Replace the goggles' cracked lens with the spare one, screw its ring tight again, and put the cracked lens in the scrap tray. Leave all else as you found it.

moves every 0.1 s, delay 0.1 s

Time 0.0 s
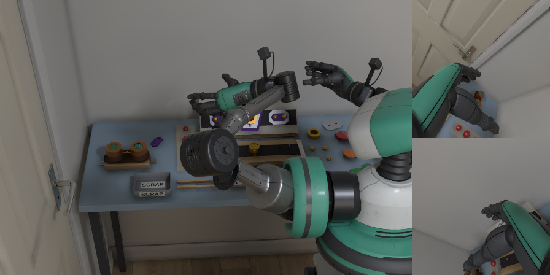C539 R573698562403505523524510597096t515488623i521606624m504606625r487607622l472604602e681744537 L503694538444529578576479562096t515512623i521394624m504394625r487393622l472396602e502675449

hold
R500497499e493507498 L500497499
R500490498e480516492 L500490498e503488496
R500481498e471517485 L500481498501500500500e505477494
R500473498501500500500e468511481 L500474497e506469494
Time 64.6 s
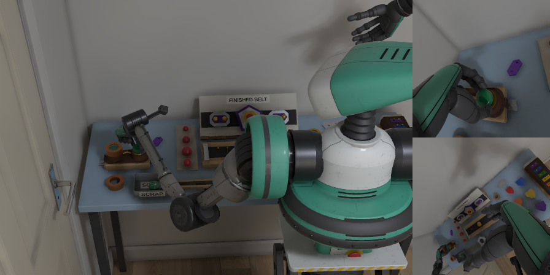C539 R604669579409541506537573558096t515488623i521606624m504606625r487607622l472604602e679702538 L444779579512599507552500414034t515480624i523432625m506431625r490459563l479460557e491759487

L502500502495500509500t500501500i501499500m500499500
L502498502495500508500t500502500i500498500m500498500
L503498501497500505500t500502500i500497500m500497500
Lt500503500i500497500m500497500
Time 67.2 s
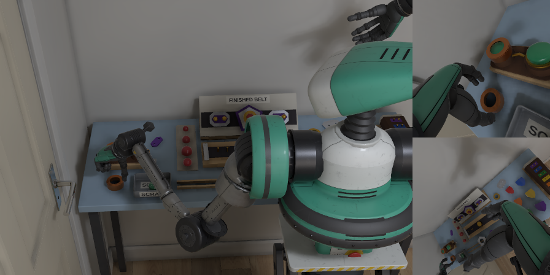C539 R604669579409541506537573558096t515488623i521606624m504606625r487607622l472604602e679702538 L428783551500600500583500444067t515494625i524412625m506412625r490460566l479461560e496763473

L500504500t500498500i500502500m500502500
L500509500t500496500i500503500
L501515499t500491500i499505501m500504500r500500498l500500498
L500518499t500499500i499500500m500501500r500500501l500501500
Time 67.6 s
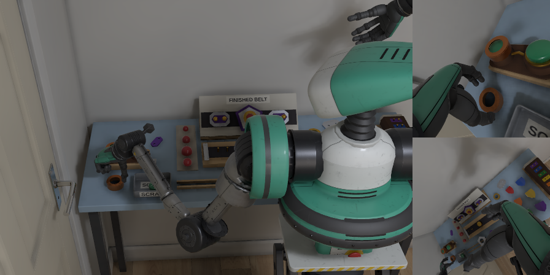C539 R604669579409541506537573558096t515488623i521606624m504606625r487607622l472604602e679702538 L428785551500600500583500444063t515492625i524414625m506414625r490460566l479461560e496763473

L500517500t500502500i500499500r500500501
L500512500t500499500i500502500m500503500l500500501
L500507500t500496500i500505500m500505500
Li500505500m500505500
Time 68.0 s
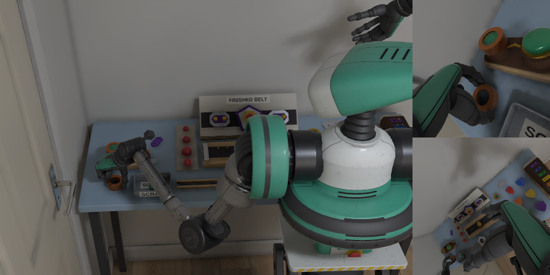C539 R604669579409541506537573558096t515488623i521606624m504606625r487607622l472604602e679702538 L428792551500600500583500444056t515488625i523417626m506418625r490460566l478461560e498764472

Lt500496500i500505500m500505500
L500500500t500496500i500505500m500504500
Lt500500499i501500500m500501500
Lt501487498i500505499m500506498r500500498l501500499
Lt502475495i499511498m500511497r500500497l501500497
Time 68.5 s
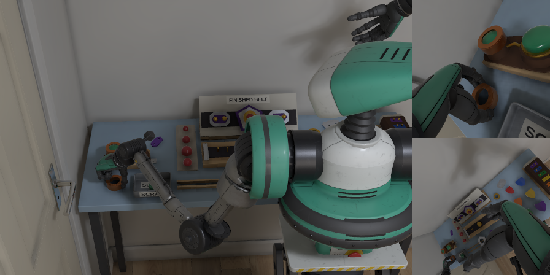C539 R604669579409541506537573558096t515488623i521606624m504606625r487607622l472604602e679702538 L428792551500600500583500444051t515487624i524421626m506421626r490460566l478461560e498764472

L500496500t502468492i498515497m500515495
L501490500500499500500t501471494i499513498m500514496r500500497l501500497
L503482504500495500500t501473494i499514498m500515496r500500497
L506476510500491500500t501475495i499513498m500514497r500500497l501500498
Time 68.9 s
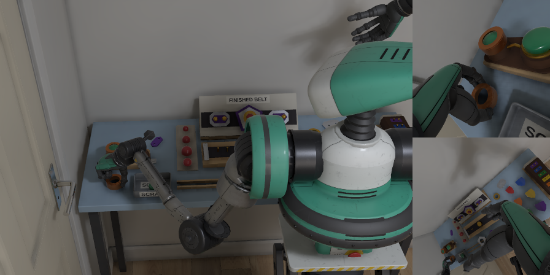C539 R604669579409541506537573558096t515488623i521606624m504606625r487607622l472604602e679702538 L428791551500600500583500445047t515484624i524423625m506422625r490460563l479461557e498764472

L511471518500487500500t501479497i499510499m500511498r500500497l500500498
L515468525500483500500t501483497i499508499m500509498l500500498
L518468530500482500500t501486498i499506499m500508498r500500497l500500498
L519469532500481500500t501488499i499505500m500507499l500499498
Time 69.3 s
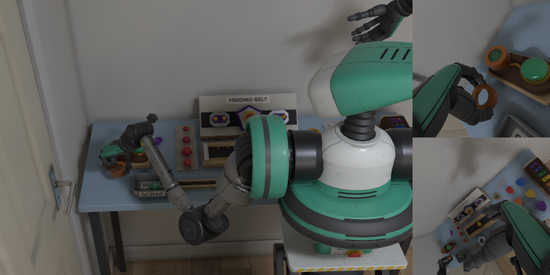C539 R604669578409541506537573558096t515488623i521606624m504606625r487607622l472604602e679702538 L432780557500600500591500459048t515485624i524423625m506422625r491460559l479461554e497763481

L520473533500482500500t501489499m500506499r499499498
L521477534500482500500m500507499l500499499
L520485532500484500500t501487498i499506499l500499499
L517495528501486500500t500488499r500499499
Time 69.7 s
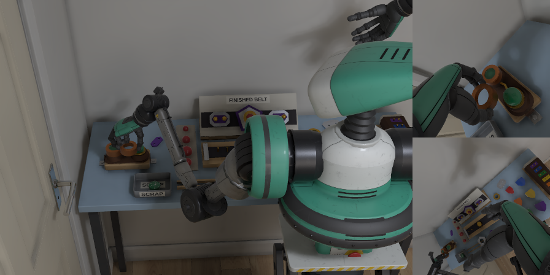C539 R604669579409541506537573558096t515488623i521606624m504606625r487607622l472604602e679702538 L440769570500600500599500484049t515486625i524423626m506421625r490459557l479460552e498759498

L512505520500489500500
L507511511500493500500
L502511504500496500500t501486498r500498499l500499500
hold
